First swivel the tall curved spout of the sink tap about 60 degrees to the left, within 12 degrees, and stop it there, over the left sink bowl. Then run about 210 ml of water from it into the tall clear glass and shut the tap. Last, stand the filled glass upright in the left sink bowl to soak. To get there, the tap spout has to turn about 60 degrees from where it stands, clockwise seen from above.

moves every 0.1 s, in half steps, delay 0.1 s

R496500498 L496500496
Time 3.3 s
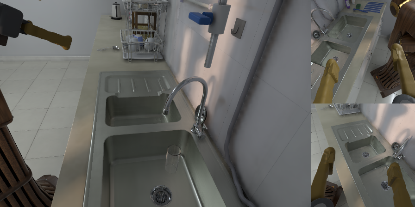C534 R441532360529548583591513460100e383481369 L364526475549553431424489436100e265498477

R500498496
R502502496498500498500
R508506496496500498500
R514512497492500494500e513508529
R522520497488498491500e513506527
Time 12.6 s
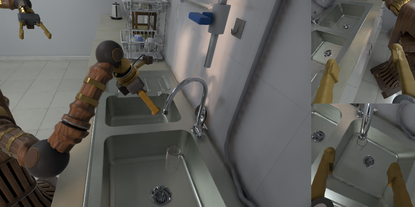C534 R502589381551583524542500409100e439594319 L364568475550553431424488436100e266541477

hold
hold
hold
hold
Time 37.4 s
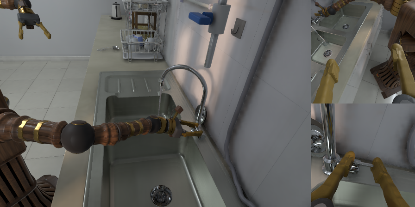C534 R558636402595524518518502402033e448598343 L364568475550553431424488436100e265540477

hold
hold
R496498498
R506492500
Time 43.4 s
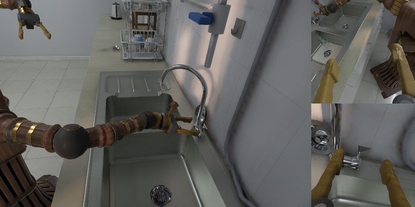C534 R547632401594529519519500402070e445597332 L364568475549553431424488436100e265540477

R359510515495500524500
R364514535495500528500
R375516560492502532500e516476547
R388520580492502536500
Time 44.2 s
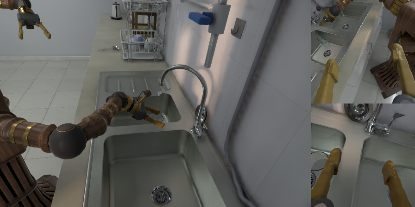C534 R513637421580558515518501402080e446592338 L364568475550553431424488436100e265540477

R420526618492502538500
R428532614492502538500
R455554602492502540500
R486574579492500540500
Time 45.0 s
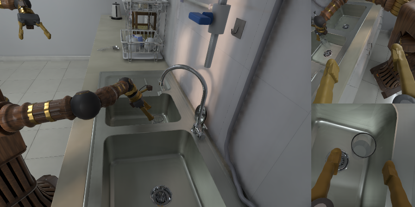C534 R505654447556582509517500401080e447588369 L364569475550553431424488436100e265540477

hold
hold
hold
hold
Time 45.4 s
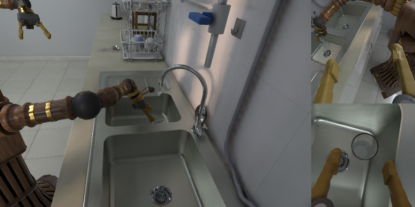C534 R506655447555583510517500401080e447589370 L364568475550553431424488436100e265540477

hold
hold
R498498494
hold
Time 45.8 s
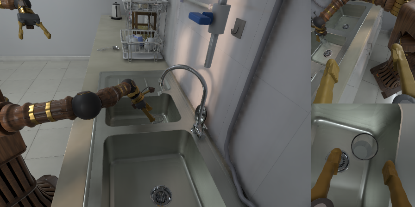C534 R506655447555583510517500401080e447589370 L364568475550553431424488436100e265540477

hold
R508514494
R518532495
R530552498
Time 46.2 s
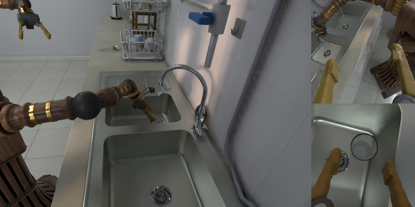C534 R508657446555583509517500401080e447590370 L364568475550553431424488436100e265540477

R538562500
R538564500
R536560500500500500500
R528550499
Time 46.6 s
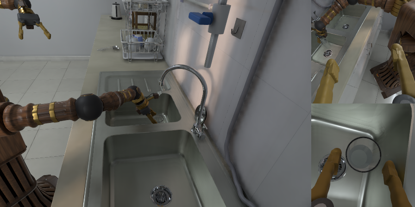C534 R513666447555583509517500401080e447595376 L364569475550553431424488436100e265540477

R522536499
R510522499
hold
hold
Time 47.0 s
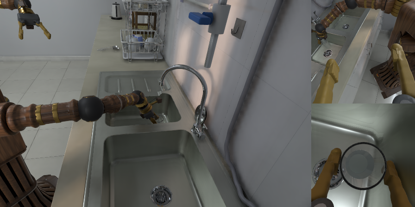C534 R516671448555583509517500401080e447599379 L364568475550553431424488436100e265540477

R496498494500500500465
hold
hold
hold
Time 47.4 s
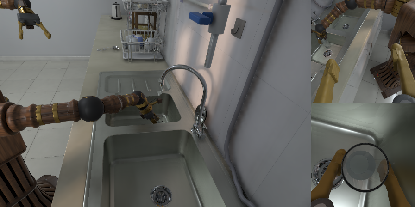C534 R517671448555583509517500401064e446599379 L364568475550553431424488436100e265540477

hold
hold
R494484494
R494470494
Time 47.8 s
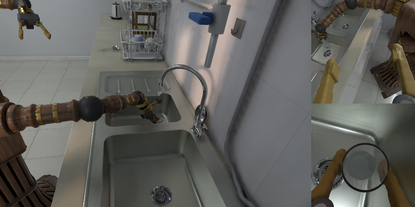C534 R517671448555583509517500401063e447599379 L364569475550553431424488436100e265540477

R490448495
R482430499
R460430504
R437446509
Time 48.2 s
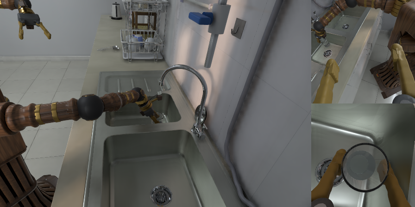C534 R515664448554583509517500401063e447595377 L364568475549553431424488436100e265540477

R415464514500498498500e497490512
R403480517e495494514
R397488519
R397494519
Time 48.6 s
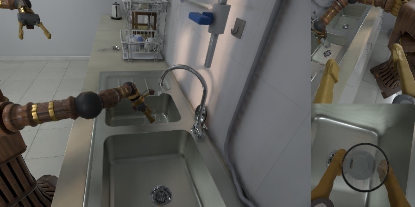C534 R500660452555583510518500402063e447591374 L364569475549553431424488436100e265540477

R395496519
R395496519
R403504517500498500500
R413516513
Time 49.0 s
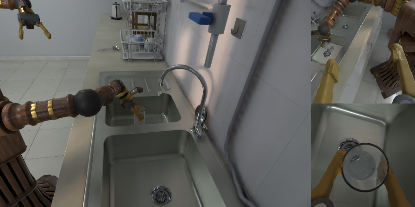C534 R487660455555583510518500402063e446589375 L364569475549553431424488436100e265540477

R437532509
R460544504
R478548501
R488544497
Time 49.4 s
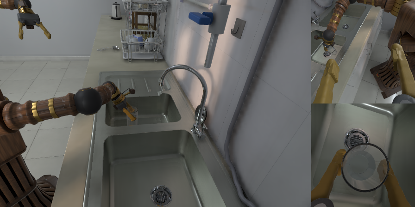C534 R480667457555583510519500402063e446591378 L364569475550553431424488436100e265540477

R492532498
R494522496
hold
hold
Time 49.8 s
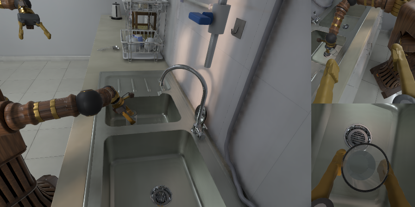C534 R479671457555583511519500402063e446593379 L364569475550553431424488436100e265540477

hold
hold
hold
R498500496500500500529
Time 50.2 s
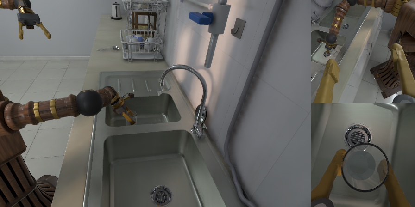C534 R479671457555583511519500402063e446593379 L364569475550553431424488436100e265540477

hold
hold
hold
hold
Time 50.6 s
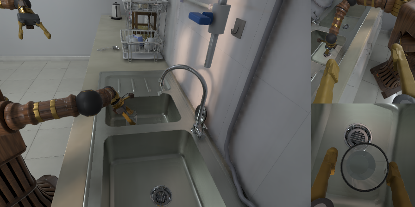C534 R479672457555583511519500402092e446593379 L364569475550553431424488436100e265540477

hold
R492492496500500500508
R484478493
R472458491
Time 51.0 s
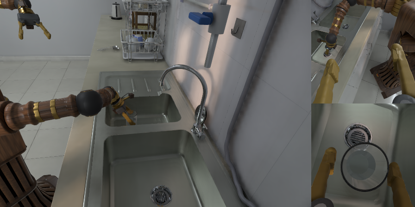C534 R479671456555583511519500402100e446593379 L364569475550553431424488436100e265540477

R461438488
R451422487
R447410485
R445402485
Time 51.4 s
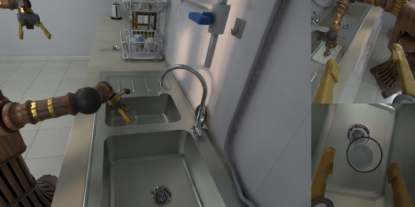C534 R472661455555583511519501402100e446587376 L364569475549553431424488436100e265540477

R447392485
R447384487
R449378487
R449374487e485460509
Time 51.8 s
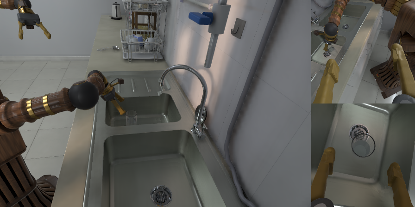C534 R465644454555583511519501402100e445579372 L364569475549553431424488436100e265540477

R451370487e484458509
R455382488
R463400488
R472430491
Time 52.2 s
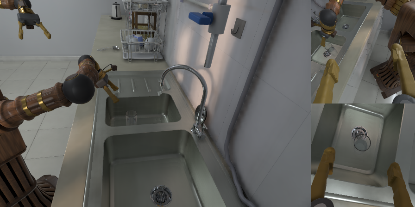C534 R458627452555583511519501402100e443572370 L364569475549553431424488436100e265540477

R482458493
hold
hold
R498496498
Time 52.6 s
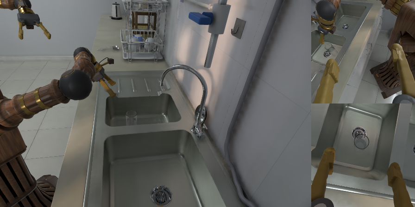C534 R456622452555583511519500402100e442570370 L364569475550553431424488436100e265540477

hold
hold
hold
hold
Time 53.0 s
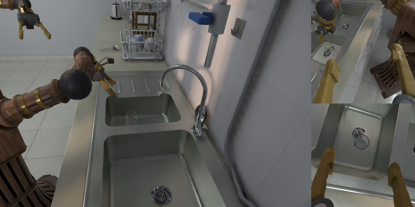C534 R456621452555583511519500402100e442570370 L364569475550553431424488436100e265540477

hold
hold
hold
hold
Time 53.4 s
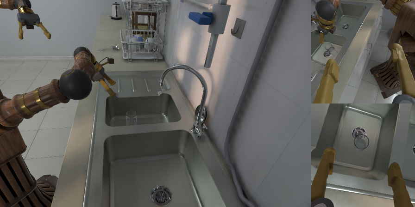C534 R456622452555583511519500402100e442570370 L364568475550553431424488436100e265540477

hold
hold
hold
hold
